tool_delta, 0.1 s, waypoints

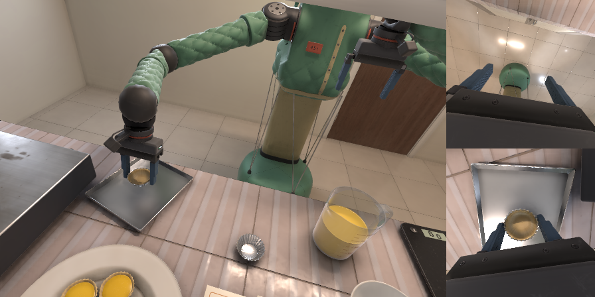R -175 489 469, -4 98 -17, -97 0 24, 67. L 410 235 617, 0 100 0, -97 0 23, 110. Camera 540, 7 62 79, 99 -11 0

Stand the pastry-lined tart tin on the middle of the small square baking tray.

R496497516500499500498 L500499500500500500500
